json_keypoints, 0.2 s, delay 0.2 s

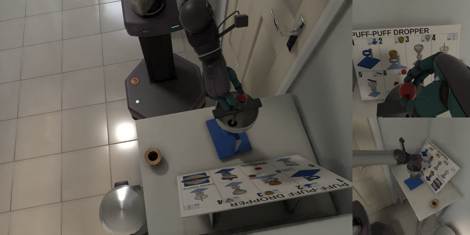R 605 191 1144, 22 56 -80, 93 -37 0, 22, tips 15 29 124, 24 67 125, 6 65 125, -10 43 56, -22 42 51. Base. Camera 909 5 1790, -40 2 -92, 18 98 -6
{"arm": {"points": [578.8, 123.8, 1239.2, 585.7, 199.1, 1143.7, 625.1, 183.5, 1143.6], "thumb": [15.3, 28.5, 124.4], "index": [23.8, 66.6, 125.3], "middle": [5.8, 65.2, 125.5], "ring": [-9.6, 42.8, 56.0], "little": [-21.6, 41.6, 51.1]}, "base": [0.0, 0.0, 0.000]}

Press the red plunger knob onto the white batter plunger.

{"arm": {"points": [578.0, 127.9, 1229.5, 589.8, 197.0, 1131.1, 615.3, 186.9, 1130.9], "thumb": [16.4, 49.9, 118.1], "index": [22.4, 55.6, 122.2], "middle": [5.5, 54.3, 121.4], "ring": [-10.1, 42.3, 56.1], "little": [-21.2, 41.3, 51.4]}}
